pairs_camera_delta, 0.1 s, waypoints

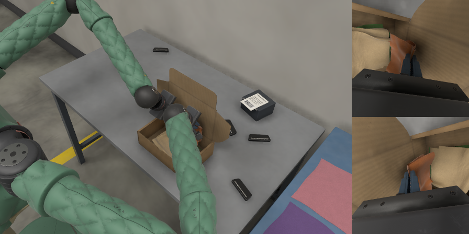R 81 34 1217, 39 18 90, -54 84 7, 4. L -5 -25 1274, 49 24 84, 54 -84 -7, 4. Base. Camera 1052, 1 -70 -72

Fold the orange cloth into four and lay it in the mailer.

R: position x=+0 y=+0 z=+0 grip=+2 | L: position x=+0 y=+1 z=-1 rotation rx=-0.1 ry=-0.1 rz=+0.2 grip=-4 | base forward=+0 left=+0 turn_left=+0.0
